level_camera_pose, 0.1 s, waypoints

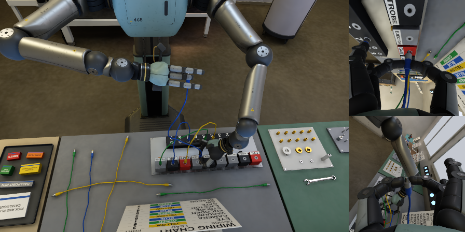R 87 523 521, 98 17 9, 18 -63 -76, 6, tips 0 -13 127, 23 78 145, 0 11 129, -23 78 145. L 167 934 406, -55 83 3, -1 3 -100, 7, tips 0 15 128, 23 -77 145, 0 -10 131, -23 -77 145. Base. Camera 1049, 4 83 56, 100 -5 0
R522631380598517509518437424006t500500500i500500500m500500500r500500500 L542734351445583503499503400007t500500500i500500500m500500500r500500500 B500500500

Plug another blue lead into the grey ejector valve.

R522631381598517509518437424000t500514491m500476483 L541734352444583503500504400000t500484489m500527478
